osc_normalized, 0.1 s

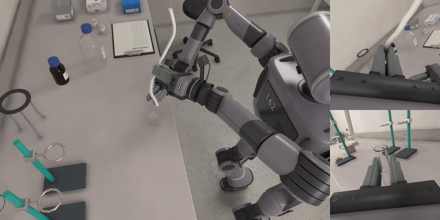R 532 -204 173, 71 71 2, 71 -71 0, 21. L 512 -136 392, 68 -73 -5, -62 -55 -56, 9. Camera 582 423 951, -9 -59 -80, -99 16 -1

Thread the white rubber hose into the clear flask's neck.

[0.000, 0.000, 0.000, 0.000, 0.000, 0.000, 0.99, -0.030, -0.089, 0.011, 0.036, -0.080, -0.088, 0.99]
